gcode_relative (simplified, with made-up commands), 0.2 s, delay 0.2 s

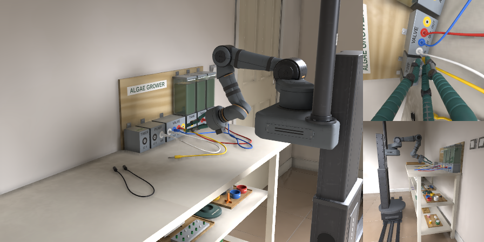R 618 -149 946, 90 -4 -42, -26 -85 -46, 16. Base. Camera -342 1322 1414, 55 -80 -24, -83 -56 -1

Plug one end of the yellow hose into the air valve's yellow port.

G91 G1 X11.4 Y-38.5 Z-8.0 A-0.5 B-0.1 C0.3 S0.4
